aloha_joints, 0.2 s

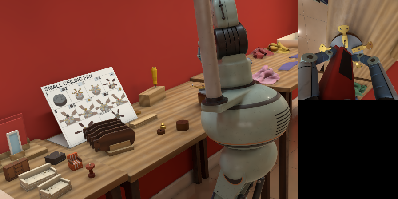R joints 44 15 123 2 36 -31, 283 -287 245, 1 -5 -100, 97 -25 2, 30, tips 0 -40 145, 10 11 144, -9 10 142. Torso joints 314. Base. Camera -743 1194 617, 68 -68 -29, -73 -68 -11
[0.770, 0.268, 2.146, 0.044, 0.626, -0.548, 0.21, 0.000, -0.040, 0.145, 0.010, 0.011, 0.144, -0.009, 0.010, 0.142, 0.314, 0.000, 0.000, 0.000]

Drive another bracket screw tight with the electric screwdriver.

[0.771, 0.275, 2.151, 0.050, 0.612, -0.554, 0.11, 0.000, 0.004, 0.122, -0.011, -0.020, 0.117, 0.000, -0.018, 0.128, 0.314, 0.000, 0.000, 0.000]
